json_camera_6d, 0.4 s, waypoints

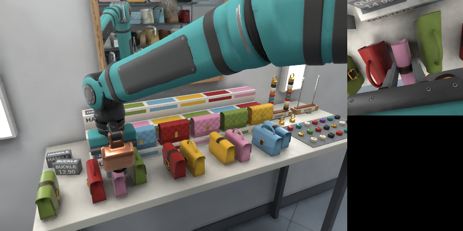R -151 146 627, 1 92 40, 93 -16 34, 30. Base. Camera 436, -1 -92 -40
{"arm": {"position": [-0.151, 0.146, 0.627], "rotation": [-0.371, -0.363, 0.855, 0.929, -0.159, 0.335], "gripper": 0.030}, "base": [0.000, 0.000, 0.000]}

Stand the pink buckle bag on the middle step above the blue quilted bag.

{"arm": {"position": [-0.152, 0.106, 0.614], "rotation": [-0.355, -0.365, 0.861, 0.935, -0.154, 0.320], "gripper": 0.000}, "base": [0.000, 0.000, 0.000]}
